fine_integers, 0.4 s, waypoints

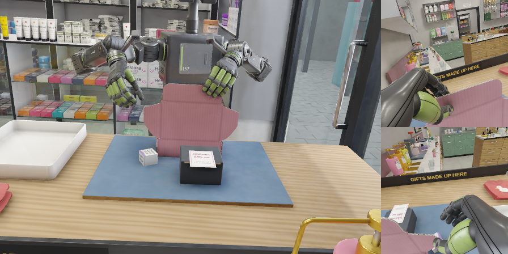R 601 -370 1070, 41 52 -75, 79 -61 0, 36, tips 15 21 124, 21 72 125, 4 72 125, -12 73 122, -27 75 109. L 667 -162 1108, 19 -59 -78, -87 26 -41, 10, tips 15 -34 124, 21 -59 125, 4 -59 125, -13 -56 122, -28 -59 110. Base. Camera 1586 -535 1357, -88 31 -35, 31 95 6
60056,-36955,107013,-24049,-11835,-9148,3628,1519,2107,12442,2127,7240,12541,411,7230,12483,-1215,7326,12172,-2741,7488,10931,66734,-16236,110801,15404,-23511,9406,1005,1512,-3420,12446,2099,-5925,12525,410,-5926,12501,-1290,-5580,12181,-2766,-5869,10968,0,0,0

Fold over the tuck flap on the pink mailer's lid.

60059,-36964,107006,-24049,-11832,-9136,3647,1534,2090,12442,2123,7246,12538,414,7237,12480,-1212,7332,12169,-2734,7530,10928,66373,-16058,110624,15204,-23852,10470,0,1496,-3891,12414,2100,-5296,12530,410,-5181,12506,-1288,-5140,12177,-2759,-5319,10910,-2,5,3
